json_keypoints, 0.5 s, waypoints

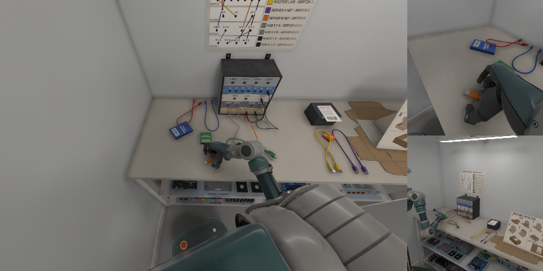R 384 -162 16, -5 49 -87, 98 18 4, 34, tips 16 12 114, 15 79 111, 6 44 75, -10 40 66, -21 39 60. Base. Camera 118 -31 633, 53 -21 -82, -37 -93 0
{"arm": {"points": [389.8, -220.9, 119.8, 356.9, -166.8, 14.4, 410.3, -157.1, 16.7], "thumb": [16.0, 11.9, 114.3], "index": [15.3, 78.9, 110.8], "middle": [5.9, 43.6, 74.6], "ring": [-10.1, 40.4, 66.2], "little": [-21.0, 39.4, 59.8]}, "base": [0.0, 0.0, 0.000]}

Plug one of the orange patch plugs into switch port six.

{"arm": {"points": [394.8, -219.6, 115.3, 365.4, -165.1, 10.7, 402.7, -158.3, 10.7], "thumb": [16.6, 22.1, 106.1], "index": [16.8, 67.5, 107.8], "middle": [5.7, 43.9, 74.3], "ring": [-10.1, 40.4, 66.3], "little": [-20.7, 39.4, 59.9]}, "base": [-0.3, -0.6, 0.000]}
